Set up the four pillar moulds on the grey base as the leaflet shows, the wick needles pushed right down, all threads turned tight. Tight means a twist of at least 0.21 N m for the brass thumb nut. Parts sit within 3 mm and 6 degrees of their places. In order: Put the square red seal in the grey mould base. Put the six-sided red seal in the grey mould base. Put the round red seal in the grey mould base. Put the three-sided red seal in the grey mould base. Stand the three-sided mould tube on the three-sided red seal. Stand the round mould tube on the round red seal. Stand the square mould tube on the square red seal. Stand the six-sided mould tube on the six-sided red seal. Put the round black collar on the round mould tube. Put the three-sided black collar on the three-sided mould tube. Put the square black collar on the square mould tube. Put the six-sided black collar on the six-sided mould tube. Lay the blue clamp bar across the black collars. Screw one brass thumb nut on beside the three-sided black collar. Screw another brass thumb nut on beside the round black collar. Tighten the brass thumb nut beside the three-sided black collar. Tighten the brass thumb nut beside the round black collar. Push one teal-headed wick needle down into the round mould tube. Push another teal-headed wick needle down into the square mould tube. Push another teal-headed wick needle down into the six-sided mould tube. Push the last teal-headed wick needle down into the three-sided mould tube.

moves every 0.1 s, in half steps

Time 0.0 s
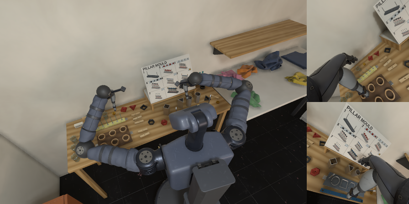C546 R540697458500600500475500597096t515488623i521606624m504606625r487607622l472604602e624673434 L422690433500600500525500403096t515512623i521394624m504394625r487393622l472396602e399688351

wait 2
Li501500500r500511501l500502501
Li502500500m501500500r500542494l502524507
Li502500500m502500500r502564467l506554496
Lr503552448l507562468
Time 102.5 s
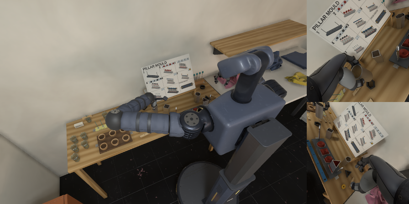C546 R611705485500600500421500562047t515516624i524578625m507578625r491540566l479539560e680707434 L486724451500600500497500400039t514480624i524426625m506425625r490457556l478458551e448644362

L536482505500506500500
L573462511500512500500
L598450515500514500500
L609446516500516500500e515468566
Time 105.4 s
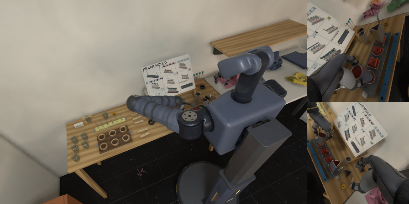C546 R611705485500600500421500562047t515516624i524578625m507578625r491540566l479539560e680707435 L537745459501600500469500405039t514480624i524426625m506425625r490457556l478458551e464661402

L500516500
L500516500
hold
hold
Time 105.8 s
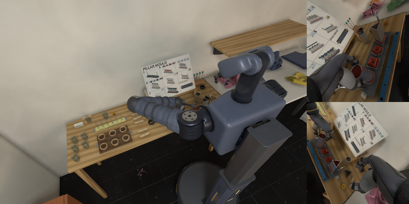C546 R611705485500600500421500562047t515516624i524578625m507578625r491540566l479539560e680707435 L537746459501600501469501405039t514480624i524426625m506425625r490457556l478458551e465663402

hold
R481520510500482500500t500496500i500504500m500504500 Lt501484497i499508499m501507499
R462538521500462500500 L499508497500502500500t500495499i500503499m500503499
R454548528500452500500t500496500 L498508499500500500500t500501500i500499500m500499500
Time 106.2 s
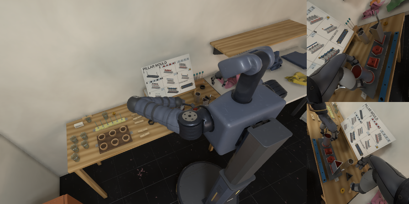C546 R606710488500600500411500546054t515513624i524581625m507581625r491540566l479539560e678707436 L537747459501600501469501405040t514480624i524425625m506425625r490457556l478458551e464663402

R451552529500450500500 Lt500502500i500498500m500498500
R448554527500448500500 Lt500503500i500497500m500497500
R448552527500448500500 L499496497t500504500i500496500m500496500
R450550528499448502500e445504537 L499470497t501507500i500494500m500494500r500502504l501502504
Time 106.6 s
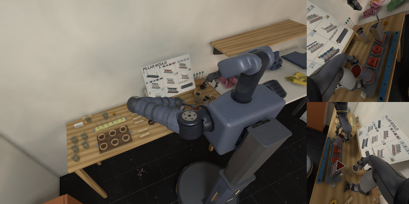C546 R595722494501600500400501509055t515512624i524582625m507582625r491540566l479539560e670707443 L537746459501600500469501405048t514484624i524421625m506421625r490457556l478458551e464663402

R450552528501448503500 L493442496t501505500i500496500m500497500r500501503l500501503
R448552527502448501500 L474422484500504500500r500502507l501502506
R450552528502448501500 L454420476499508502500r500501504e462422451
R450550526502448501500 L427460503499508502500r500500504l500500502e473438457
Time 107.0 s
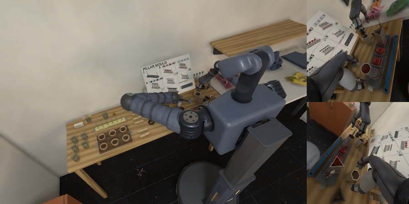C546 R584733500500600499405500470055t515511624i524582625m507582625r491540566l479539560e656706452 L530731456500600501466501406055t515488624i524418625m506418625r490459562l479461557e459651396

R454548524500452500500 L411508542500508500500r500500502l500500502e489462478
R464544522500464500500 L411538567498508499500r500500502e505482507
R476538517502476501500 L423546575r500500502e511500522
R491524509502488501500 L447542558500504500500r500500502l500500501e511518522
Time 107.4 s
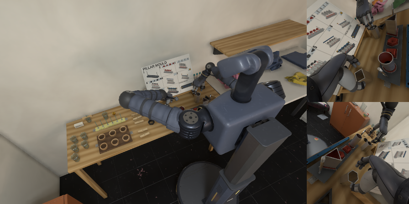C546 R577742504500600499415500447055t515512624i524582625m507582625r491540566l479539560e644703458 L512739470501600500462500408055t515488624i524418625m506418625r490459565l478461558e459646395

R499508502 L469534534r500501501l501500501e508522515
L485520512r500501501e503522504
L494508503e500516500
Le499510497
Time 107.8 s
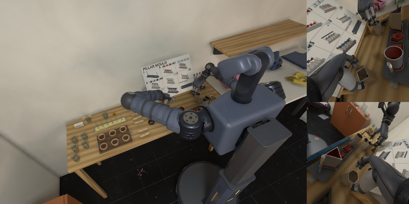C546 R577743504500600500415500447055t515511624i524582625m507582625r491540566l479539560e643704459 L509743473500600500461500408055t515488624i524418625m506418625r490460566l479461559e460650397

hold
R500500500500498500500
hold
L500500500
hold
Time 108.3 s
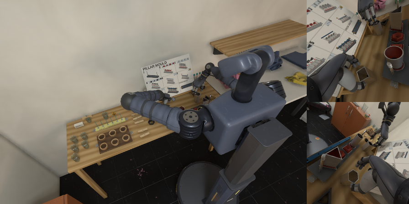C546 R577743504500600500416500446055t515511624i524582625m507582625r491540566l479539560e643703459 L509743473500600500461500408055t515488624i524418625m506418625r490460566l479461559e460651397

R500504500 L500504500
R499522502 L500522500
R499540502 L500540500
R500542500501500498500 L500542500
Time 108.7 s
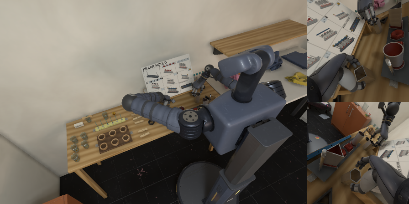C546 R577749504500600500416500446055t515511624i524582625m507582625r491540566l479539560e642703458 L509749473500600500461500408055t515488624i524418625m506418625r490460566l479461559e460654397

R500534500 L500534500
R500520500 L500520500
R500508500 L500508500
R500502500 L500502500
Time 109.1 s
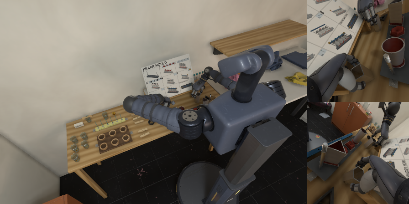C546 R577752504500600500416500446055t515511624i524582625m507582625r491540566l479539560e641704457 L509752473500600500461500408055t515488624i524418625m506418625r490460566l479461559e461658398

hold
R500500500
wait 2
Rt500506500i500491500m500492500 L501500498499502502500t500491500i500508500m500508500
Ri500489500m500489500 Lt500488500i500512500m500511500
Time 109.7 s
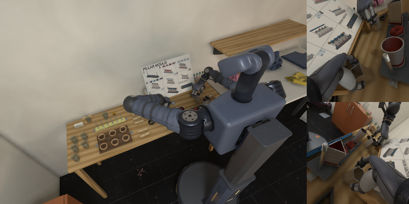C546 R577752504500600500416501446049t515514624i524577626m507578625r491540566l479539560e641704457 L509753473500600500460500408047t515484624i524422625m506422625r490460566l479461559e461658398

Rt500506500i500495500m500495500 Lt500497500i500501500m500501500
Rt500504500i499496500m500496500 Lt501489498i499504499m500504499r500500498l500500499
Rt500506499i499497499 Lt502478495i499509498m500508497r500500497l500500497
Rt501517497i499490498m499491498r500501498l500500498 Lt503469491i498516497m500515496r500500497
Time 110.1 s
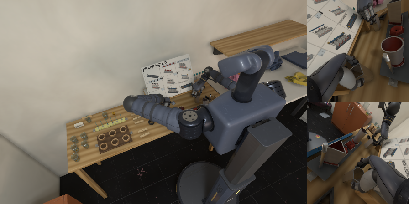C546 R577752504500600500416501446041t515517624i524573625m507573625r491540566l479539560e641704457 L509753473500600500460499408038t515478624i524425625m506425624r490460564l479461557e461658398

Rt502528493i499485496m499487495r500500497l501500497 Lt502472492r500500497
R502494501t503530492i498484496m499486495 L500494500t502472491i498517496m499515495r500500497l501499498
R501466498t503530492i498483496m499485495r500500497l501501497 L500476500t502471491m499515496l501499498
R501432498500502500500t502529493i498484497m500486496r500500497 L500452500500498500500t503472491i499515497m499514496r500500497l501499498
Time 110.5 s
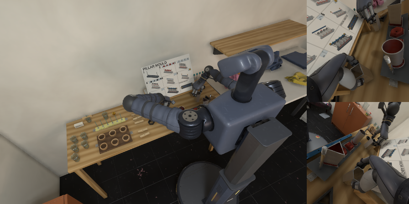C546 R577748504500600500416500446039t515518624i523572625m506572625r491540562l479540556e641704458 L509749473500600500460500408037t515478624i523426625m506426625r490460561l479460555e461656398

R500400496500508500500t502527493i499485497m500487496l500500498 L500428500l500500498e489448490
R497382489500516500500t502525494i499487497m500489497r499500497l500500498e511494510 L501418498t502474492i499514497m500513496r500499497l500500498e492440489
R495384479500530500500t502521495i499489497m499491497l500500498e521494502 L501430498t502476493i499513497m500512496l500500498e492458485
R494398472500544500500t502518497i499491498m499492498r500501497l500501498 L501450498t502477494m500511497e492480485
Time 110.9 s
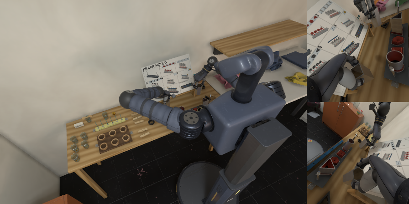C546 R576724501500600501408501462039t515518624i524572625m506572625r490540559l479540553e645702459 L509734473500600500461500408037t515478624i524426625m506426625r490459558l479460552e459646395

R492426467497552501500t501515497i499492498m500493498r500501498l500501498 L501472498t502478494i499512498r499499498l500499499e496496491
R493450465497554501500t501514498 Lt501479495i499511498m499510497
R492466467500554500500i499493499m500494498r500501499l500501499 L500498500t501480495l500499499
R492474467500554500500t501516497l500501499 Lr500498499
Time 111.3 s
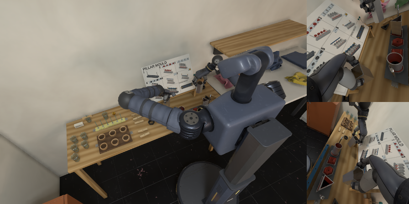C546 R574713494500600501400500501040t515517624i524572625m506572625r490541557l478541552e651705456 L509732473500600500461499408037t515478624i524426625m506426625r490458556l478458551e458645394

R491480466499554502500t501518497i499492499m500493498r500501499 Li499510498
R492484464500554500500i499491498r499501499 Li499511498
R492486464498554499500 Lt502478494
R492490467498554499500m499492498r499501499
